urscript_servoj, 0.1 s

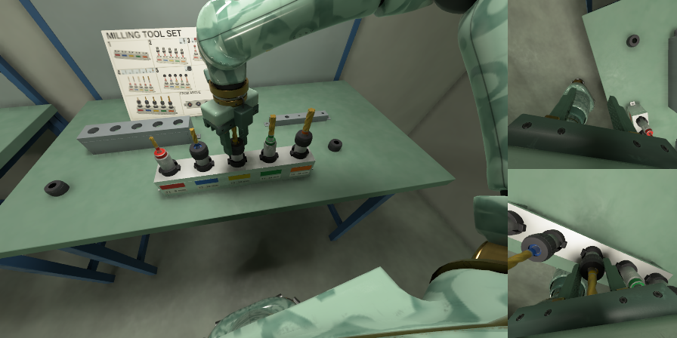R joints 138 20 -120 101 144 -83 63, 499 -80 134, 0 0 -100, 47 -88 0, 40. L joints 158 71 -119 108 -118 136 -145, 428 390 251, 0 -1 -100, 77 -64 0, 58. Torso joints 212. Base. Camera 195 -24 419, 59 -20 -78, -32 -95 0
servoj([2.4124, 0.3463, -2.0969, 1.7541, 2.5127, -1.4441, 1.0917]) # right
rq_move(162) # right
servoj([2.7652, 1.2368, -2.0716, 1.8767, -2.0588, 2.3801, -2.5391]) # left
rq_move(121) # left
set_torso([0.212])
set_base([0.000, 0.000, 0.0000])

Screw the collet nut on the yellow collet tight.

servoj([2.4378, 0.3327, -2.1321, 1.7552, 2.5286, -1.4114, 1.4990]) # right
rq_move(185) # right
set_base([0.000, 0.000, -0.0002])
